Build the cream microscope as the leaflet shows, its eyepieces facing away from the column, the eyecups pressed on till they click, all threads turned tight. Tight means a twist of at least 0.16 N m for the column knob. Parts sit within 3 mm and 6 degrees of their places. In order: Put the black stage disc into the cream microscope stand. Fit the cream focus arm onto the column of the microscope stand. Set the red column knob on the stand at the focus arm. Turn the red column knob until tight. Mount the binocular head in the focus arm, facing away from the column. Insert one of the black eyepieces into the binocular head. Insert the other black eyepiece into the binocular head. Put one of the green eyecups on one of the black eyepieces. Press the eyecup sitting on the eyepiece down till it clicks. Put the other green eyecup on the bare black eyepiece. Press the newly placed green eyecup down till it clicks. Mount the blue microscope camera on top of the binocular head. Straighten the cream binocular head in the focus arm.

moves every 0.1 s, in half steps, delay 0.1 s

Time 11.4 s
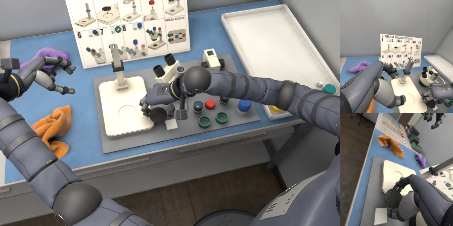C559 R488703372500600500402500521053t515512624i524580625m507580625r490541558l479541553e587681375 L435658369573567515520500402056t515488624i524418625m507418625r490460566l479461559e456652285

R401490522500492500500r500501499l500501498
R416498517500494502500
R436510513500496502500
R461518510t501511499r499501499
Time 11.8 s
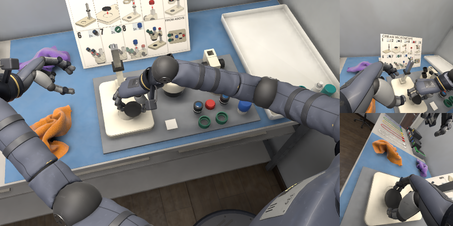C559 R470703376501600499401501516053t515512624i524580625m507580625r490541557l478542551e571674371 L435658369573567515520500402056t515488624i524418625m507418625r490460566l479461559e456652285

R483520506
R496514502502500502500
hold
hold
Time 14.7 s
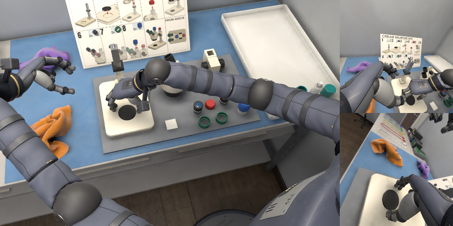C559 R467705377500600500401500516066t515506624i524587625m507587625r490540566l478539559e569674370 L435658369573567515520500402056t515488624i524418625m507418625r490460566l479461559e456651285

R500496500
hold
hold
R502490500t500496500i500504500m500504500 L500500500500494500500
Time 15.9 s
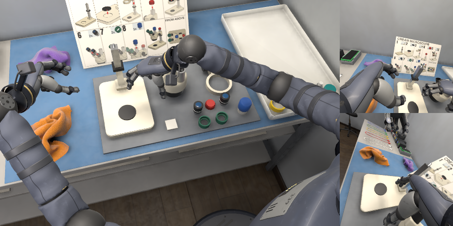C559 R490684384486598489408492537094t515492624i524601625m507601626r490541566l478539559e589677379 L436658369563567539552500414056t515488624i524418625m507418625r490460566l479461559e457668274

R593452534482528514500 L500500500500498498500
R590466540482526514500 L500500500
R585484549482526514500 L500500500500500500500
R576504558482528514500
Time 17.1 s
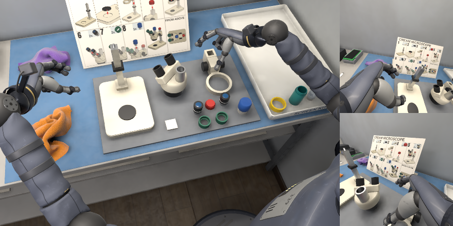C559 R538686421440577477456492589094t515492624i524601625m507601626r490541566l478539559e638688369 L435658369563567539553500415056t515488624i524418625m507418625r490460566l479461559e457669274

R566530563482530516500
R551536554487526513500
R532540538489520509500
R514534522493512505500
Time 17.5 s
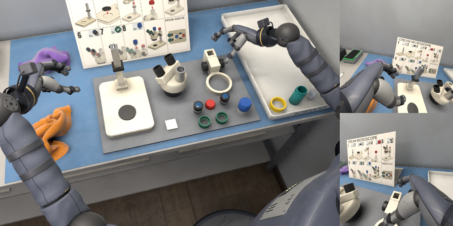C559 R549693433429568481474499597094t515492624i524601625m507601626r490541566l478539559e642690364 L435658369563567539553500415056t515488624i524418625m507418625r490460566l479461559e457669274

R501528508
R496516502
R498506498500500500500
hold
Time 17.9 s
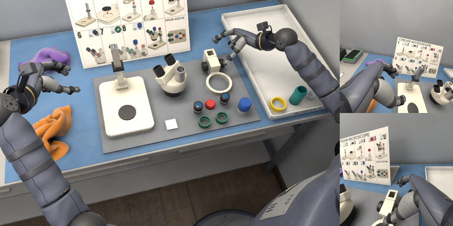C559 R549697434428567482476500597094t515492624i524601625m507601626r490541566l478539559e642692362 L435658369563567539553500415056t515488624i524418625m507418625r490460566l479461559e457669274

hold
R494508499
R488518497
R484530496
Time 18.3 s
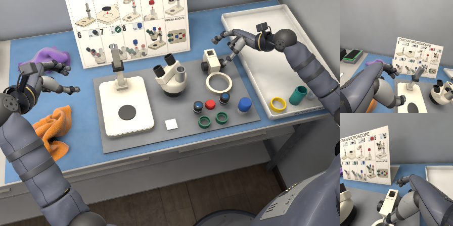C559 R548699433428567482476500597094t515492624i524601625m507601626r490541566l478539559e641693362 L435658369563567539553500415056t515488624i524418625m507418625r490460566l479461559e457669274

R482536496
R484532496
R488524497
R494516497
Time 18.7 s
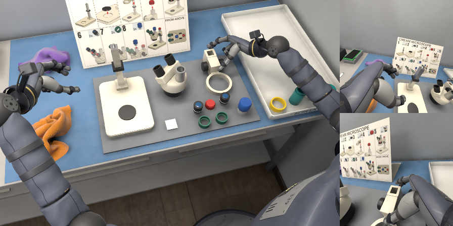C559 R545706433428567482476500597094t515492624i524601625m507601626r490541566l478539559e638695360 L435658369563567539553500415056t515488624i524418625m507418625r490460566l479461559e457669274

R498510500
hold
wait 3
Rt500505500i500496500m500496500
Rt500513500i500488500m500489500
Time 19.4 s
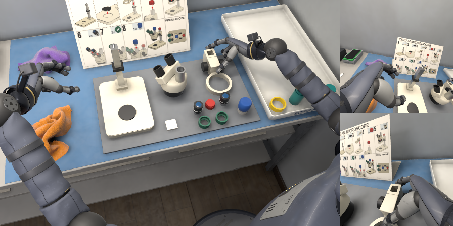C559 R545707433428567482476500597093t515492624i524601625m507601626r490541566l478539559e638695360 L435658369563567539553500415056t515488624i524418625m507418625r490460566l479461559e457669274

Ri500489500m500489500
Rt499499500i500497500m500494500
Rt500516502i499495501m499494500r500500499l501500499
Rt501535499i499486501m499487499r500500497l501500497
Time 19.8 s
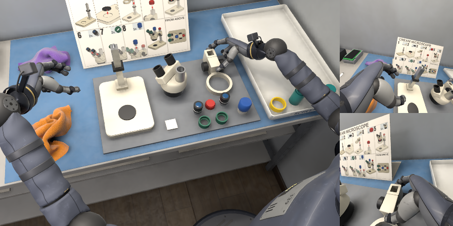C559 R545707433428567482476500597082t515496624i524594625m507594626r490541566l478539559e638695360 L435658369563567539553500415056t515488624i524418625m507418625r490460566l479461559e457669274

Rt503549494i498479500m499480497
R500500500t503546494m500479497r500500497l501500497
Ri499476500m500477497r500500497l501500498
Rl500500498
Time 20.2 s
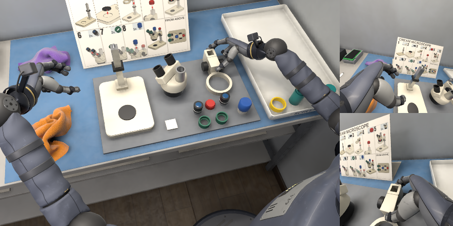C559 R545707433428567482476500597078t515501625i524594625m506595625r490540561l479539555e638695360 L435658369563567539553500415056t515488624i524418625m507418625r490460566l479461559e457669274

Rr500500497l500500498
hold
R500496500i498476500r500501497l500501498
R500488500
R498470498
R496450496r500501498l500501499
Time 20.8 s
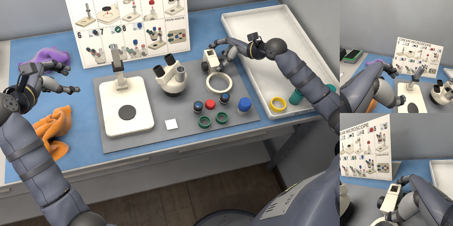C559 R544706433428567482476500597078t514501625i524594625m506595625r490541558l479540553e638695360 L435659369563567539553500415056t515488624i524418625m507418625r490460566l479461559e457669274

R488434485
R477422473
R466416460t506545494r499501499l500501499
R457414453
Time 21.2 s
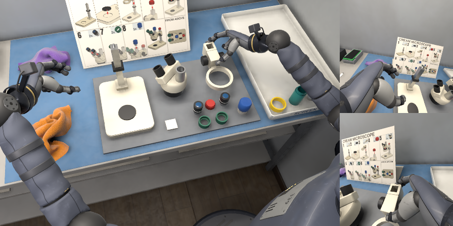C559 R541692429428567482476500597078t513501625i524594625m506595625r490542556l478541552e636693364 L435658369563567539553500415056t515488624i524418625m507418625r490460566l479461559e457669274

R451416447
R451416447
R447420450
R441426453
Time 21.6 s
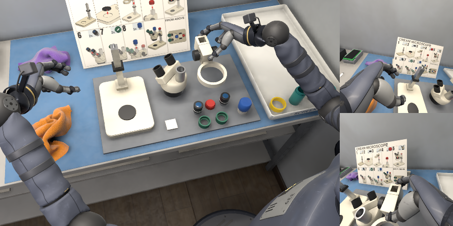C559 R530674418428567483476500597078t514501625i524594625m506595625r490543556l478542551e626690371 L435658369563567539553500415056t515488624i524418625m507418625r490460566l479461559e457669274

R428436460
R415446467t506545493r500501500
R406456472
R402460475
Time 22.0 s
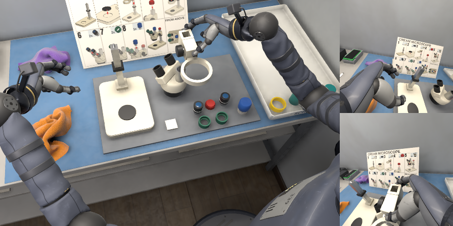C559 R513661410428567482476500597078t514501625i524594625m506595625r490543556l478542551e607685376 L435658369563567539553500415056t515488624i524418625m507418625r490460566l479461559e457669274

R400460477
R402460475
R402460475
R402460475e419450501
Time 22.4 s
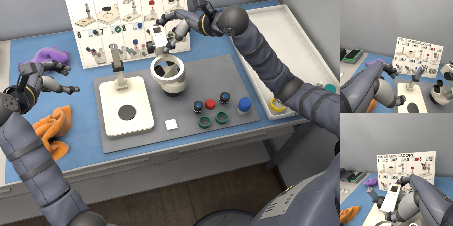C559 R491653405428567482476500597078t515501625i524595625m506595625r490543556l478542551e586678377 L435658369563567539553500415056t515488624i524418625m507418625r490460566l479461559e457669274

R402460475e440432516
R408464478e455422521
R427480484e466436515
R447498488e474468499
